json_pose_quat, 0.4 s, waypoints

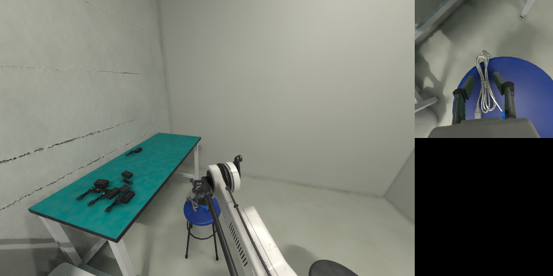R 918 128 478, 43 22 -88, 45 -89 0, 46. Base. Head -12 23. Camera 71 180 1359, 90 -19 -38, -21 -98 0
{"arm": {"position": [0.918, 0.128, 0.478], "rotation": [0.059, -0.942, -0.226, -0.241], "gripper": 0.046}, "base": [0.000, 0.000, 0.000], "head": [-0.212, 0.395]}

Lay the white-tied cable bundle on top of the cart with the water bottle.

{"arm": {"position": [0.918, 0.128, 0.458]}}
